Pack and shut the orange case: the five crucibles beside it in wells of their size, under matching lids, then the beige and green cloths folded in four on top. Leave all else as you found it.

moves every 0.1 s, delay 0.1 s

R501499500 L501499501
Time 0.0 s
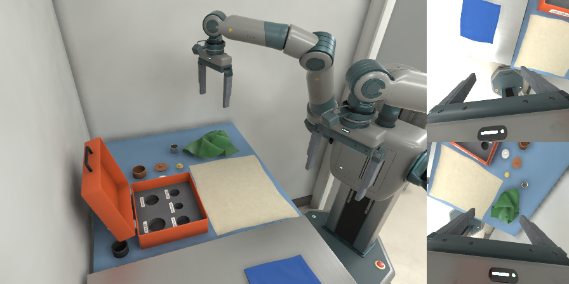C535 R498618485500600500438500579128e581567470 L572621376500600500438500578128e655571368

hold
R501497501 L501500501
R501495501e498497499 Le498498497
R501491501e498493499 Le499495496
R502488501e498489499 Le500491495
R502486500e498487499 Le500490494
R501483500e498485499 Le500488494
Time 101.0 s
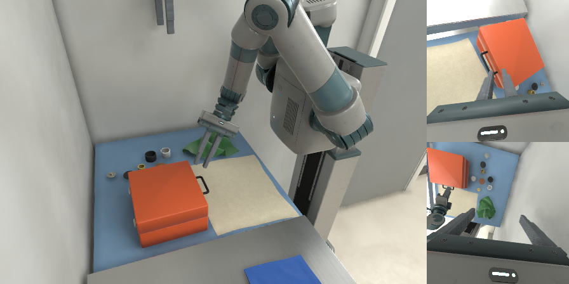C535 R454562512500600500462500592128e537508499 L487653428460583460410456497022e528525413

L516517489501481512500e473525506
L514514491500484510500e474525503
L512511493500487508500e478523499
L508507496500491505500e483518496
Le490512496
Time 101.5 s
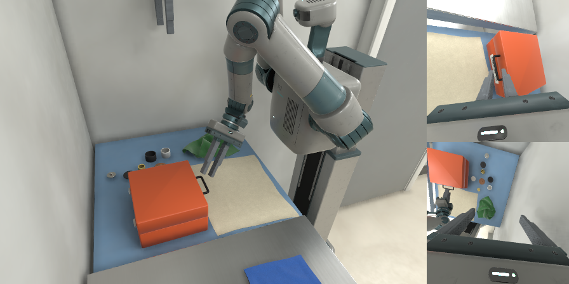C535 R454562512500600500462500592128e537508499 L493659424459577451421443477022e519533415

L503501499500498502500
hold
hold
hold
hold
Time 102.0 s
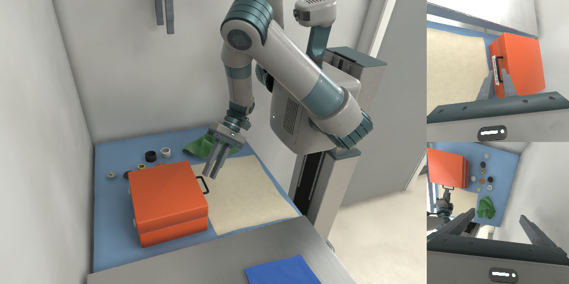C535 R454562512500600500462500592128e537508499 L494660424459576449424441473022e516536415

L500501499
L499503497
L497506495
L496508494
L496509493
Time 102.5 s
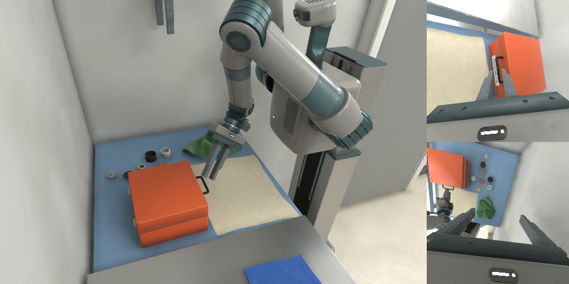C535 R454562512500600500462500592128e537508499 L493661423459576449424441473022e515537414

L496510493
L495510493
L495510492e489516485
L496508494e489517481
L497507495e490518479
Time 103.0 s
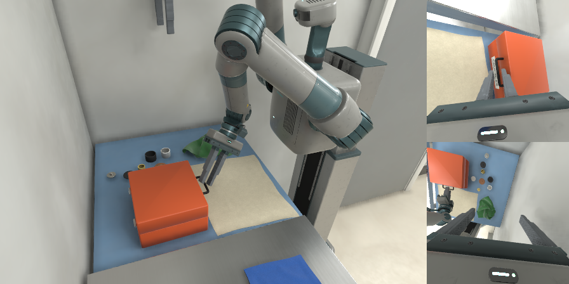C535 R454562512500600500462500592128e537508499 L491665420459576449424441473022e512540412

Le493513485
L500502498
hold
hold
hold
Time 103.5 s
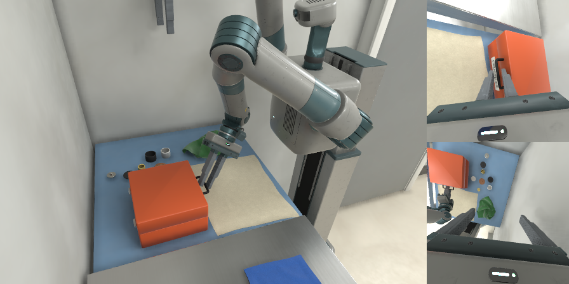C535 R454562512500600500462500592128e537508499 L490667419459576449424441473022e510545407

hold
L501500500500500500497
hold
L501499500500500500497
hold
L501499500500500500497
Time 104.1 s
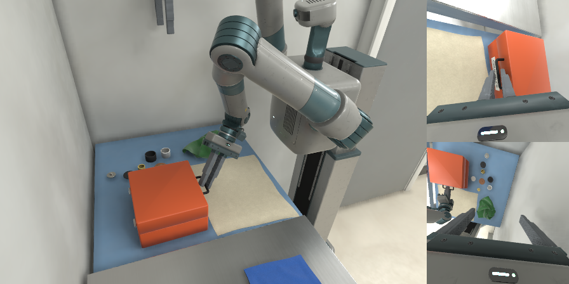C535 R454562512500600500462500592128e537508499 L490667419459576449424441473017e510545407

hold
L501499500500500500497
hold
L501499500500500500497
hold
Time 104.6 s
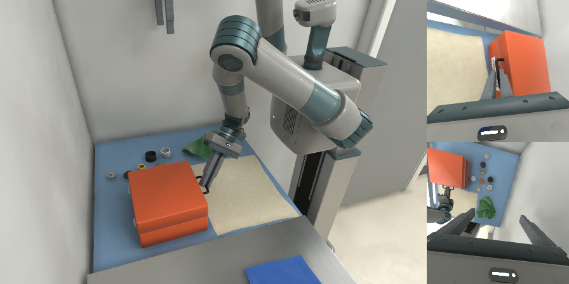C535 R454562512500600500462500592128e537508499 L490667419459576449424441473011e510545407

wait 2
L501498501
L501496500
L501493500
L500488500
L499484500
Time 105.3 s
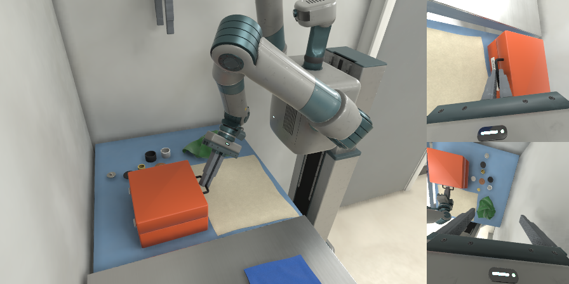C535 R454562512500600500462500592128e537508499 L490666419460576449424442473008e510545406

L498480499
L496476499e517480493
L494471498
L492467497
L489464496
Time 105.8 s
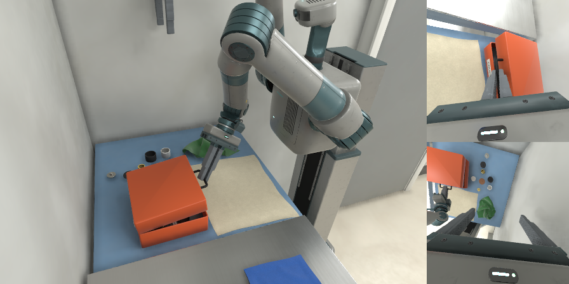C535 R454562512500600500462500592128e537508499 L489658418460576449423442473008e516538404

L487462495
L484461494e527478484
L482462493e526481485
L480463493
L478465492
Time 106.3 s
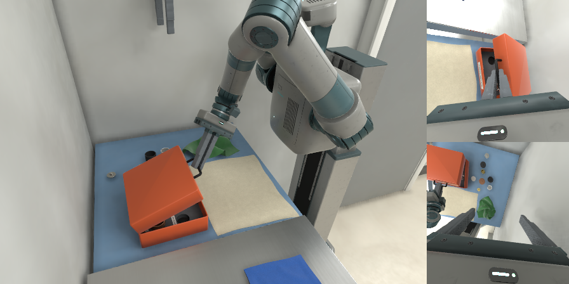C535 R454562512500600500462500592128e537508499 L483644417460577449423442473008e526529398

L477466491
L475468491
L473469490
L472470490
L471472489e508498490
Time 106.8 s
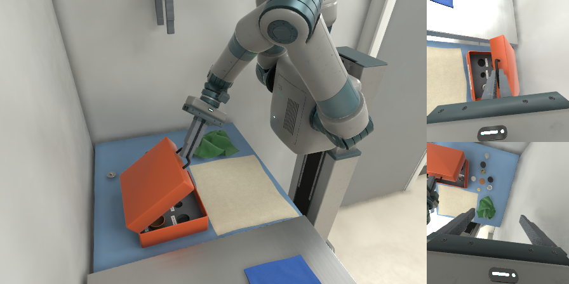C535 R454562512500600500462500592128e537508499 L475631413460576449423442473008e533525392

L470474489e505500492
L469476488500500500500e503501492
L467477488500500499500
L466479488501500498500
L466481488
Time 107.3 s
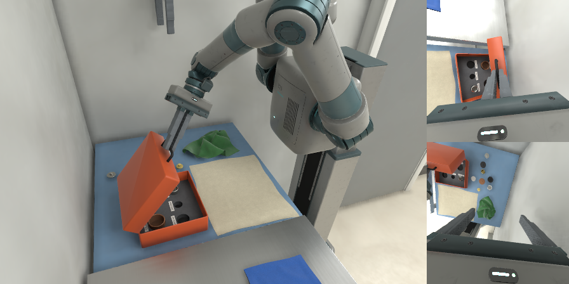C535 R454562512500600500462500592128e537508499 L463621409461577449423443473008e536525388

L466483487501501498500
L465485487501501498500
L464487487501500498500
L464489487501500498500e485513500
L464491487501500498500e483514502
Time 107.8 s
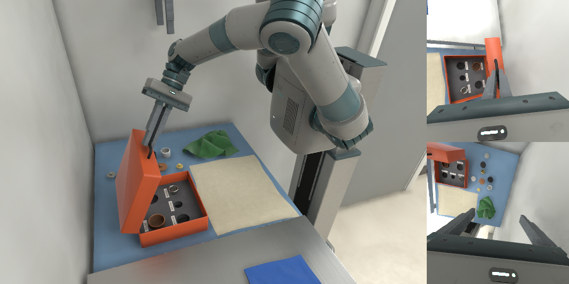C535 R454562512500600500462500592128e537508499 L450615405463579451421446472008e533528385

L463493487501500498500e481515502
L463495487501500498500e479517502
L463497487501500498500e477519503
L463499487501500498500
L464501487501500498500e474527501
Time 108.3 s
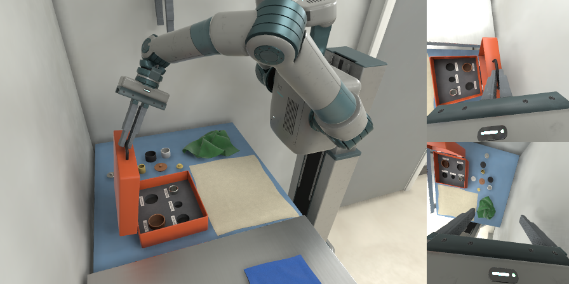C535 R454562512500600500462500592128e537508499 L435613400466581452419449472008e526533386

L465502487501500498500e472532498
L468504488501500498500e473531499
L472504490
L477504492500499499500
L482504494500499499500
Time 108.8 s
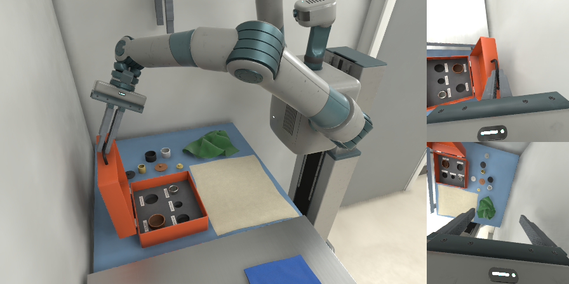C535 R454562512500600500462500592128e537508499 L422614395469583453417453471008e518543386

L485504495
L487504495501500499500
L488504496
L489504496
L491503497
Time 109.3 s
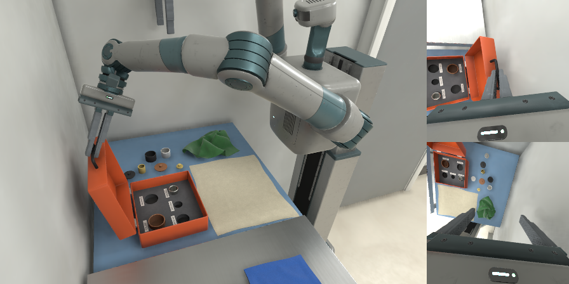C535 R454562512500600500462500592128e538508499 L416615393470584454416454471008e513548388

L494502498
L497501499500499500500
L499500500
hold
hold
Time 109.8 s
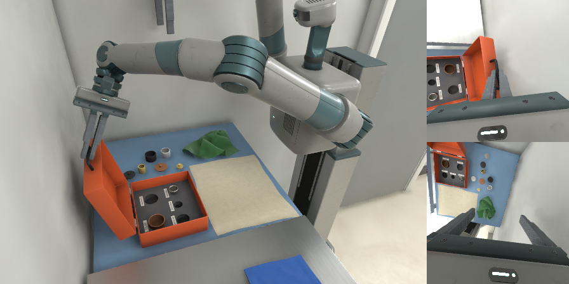C535 R454562512500600500462500592128e538508499 L413616392471584454416454471008e511550389

hold
hold
hold
L501499501500500500505
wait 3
L502499500500500500505
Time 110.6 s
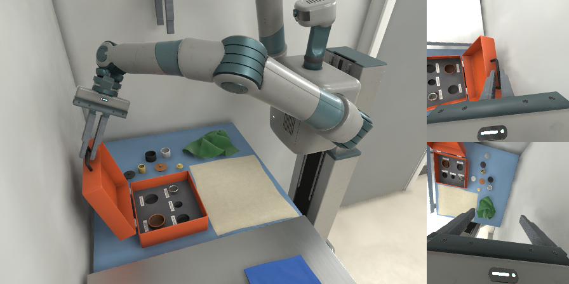C535 R454562512500600500462500592128e538508499 L413616392471584454416454471013e511550389

hold
hold
L502498500
L502497501
L504493503
L505488506
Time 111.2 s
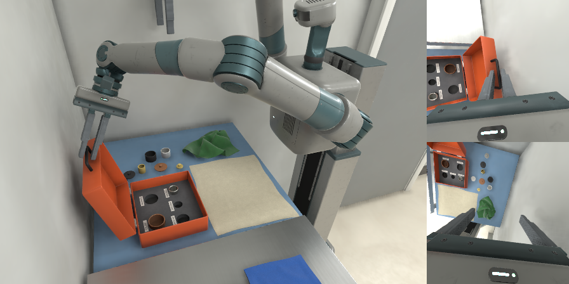C535 R454562512500600500462500592128e537508499 L414616392471584454416455471018e511550389

L507482510
L510479514500501499500
L513480519500504498500
L517484524501507496500
L521490529502512493500
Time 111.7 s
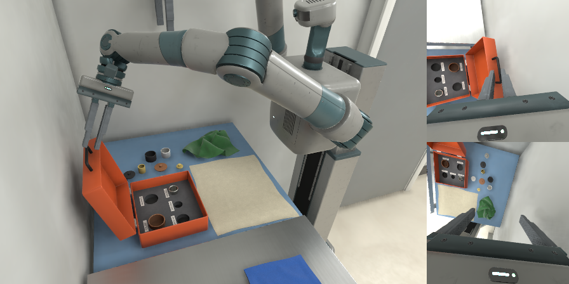C535 R454562512500600500462500592128e538508499 L416610397471584454415455473018e513547390

L525496533503515491500
L527499536503518489500
L528502538503520488500
L528503538503521488500
L528505538503521488503e502498498
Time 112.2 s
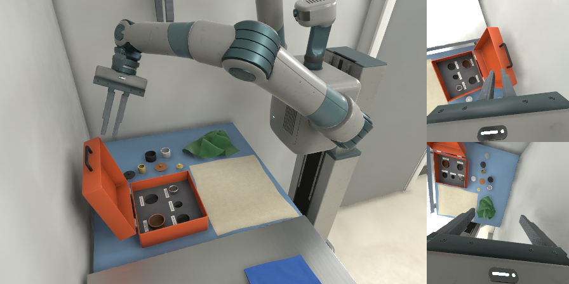C535 R454562512500600500462500592128e537508499 L426609410473589463406467491018e516543389

L524507537503521489500e500501499
L520510536503521489505e496505501
L513515534503522489500e491511502
L507519532503522490503
L503522531503522490500
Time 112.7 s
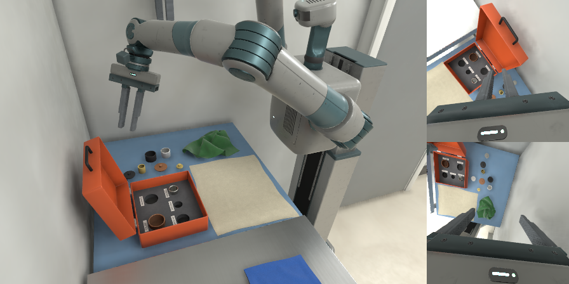C535 R454562512500600500462500592128e537508499 L433613423477594473403481518027e516543388

L501523531503522491504
L501523531503522491500
L501523530503522491503
L501523530503522491500
L501523530503523491503
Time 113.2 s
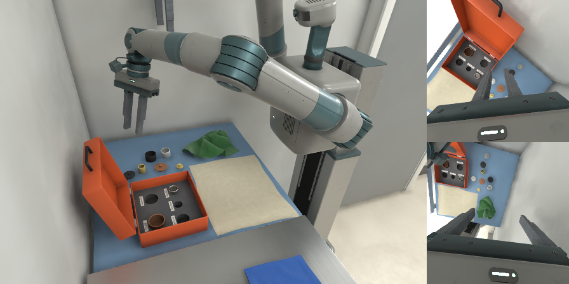C535 R454562512500600500462500592128e537508499 L434622435483597483411492545034e510550391

L501524530503523491500
L501524530503523491503
L501525530503522492500
L500526529503522492500
L498530527503522493500
